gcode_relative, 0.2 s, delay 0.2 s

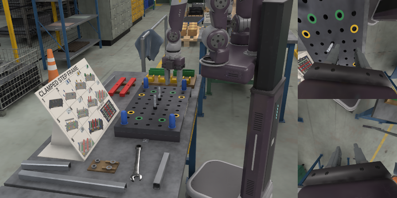R 232 -381 180, 0 0 -100, 75 66 0, 40. L 207 299 119, -1 1 -100, -100 -8 1, 48. Base. Camera -473 1485 643, 52 -75 -40, -83 -56 -3

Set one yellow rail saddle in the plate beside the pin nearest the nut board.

T2 G91 G1 X23.4 Y-41.8 Z-1.5 A0.1 B0.2 C2.5 S48.2
